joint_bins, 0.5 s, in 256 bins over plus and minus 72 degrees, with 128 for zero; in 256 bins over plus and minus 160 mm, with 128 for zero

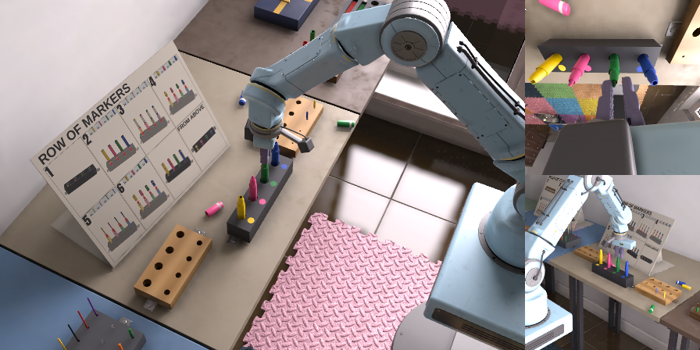R joints -3 43 4 95 -15 48 -17, 609 66 131, 1 3 -100, 22 -98 -3, 13. Torso joints 519. Base. Camera 219 863 1207, 27 -55 -79, -89 -45 0

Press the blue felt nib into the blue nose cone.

130 125 128 128 127 133 126 46 128 128 128 128
